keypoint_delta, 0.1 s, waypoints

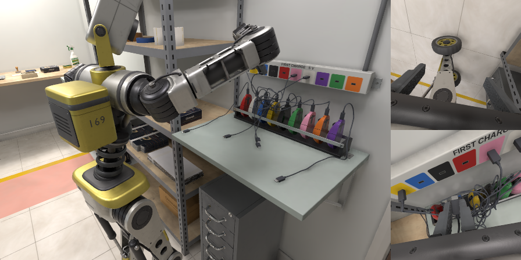R 286 213 1024, 53 75 40, 50 10 -86, 15. L -459 885 1009, 9 92 -38, 80 16 58, 110. Base. Camera 1408, -1 43 90, 100 3 0

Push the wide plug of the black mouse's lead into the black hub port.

R524507528514494493503488521 L500500501500500498499500500 B500500500
